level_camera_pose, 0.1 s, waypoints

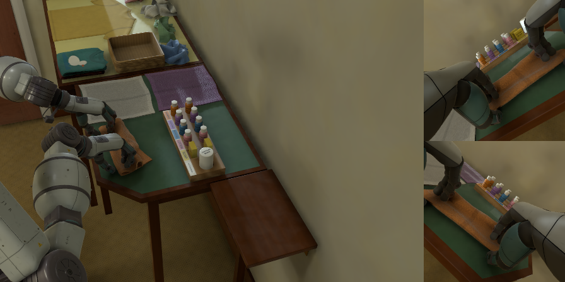R -270 1108 1073, 19 98 9, 81 -21 54, 27, tips 21 35 153, 30 82 154, 6 82 154. L -350 1108 1238, 22 97 10, -93 24 -29, 27, tips 21 -35 153, 30 -82 155, 6 -82 154. Base. Camera 1134, 2 68 73, 100 -3 0
R432777518519598509581479554027t500500500i500500500m500500500 L413777560522597510407524471027t500500500i500500500m500500500 B500500500

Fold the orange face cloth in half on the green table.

R433778518519598509581479554029t500499500m500499500 L413779560522597511407524471029t501502501i500501500m500501500
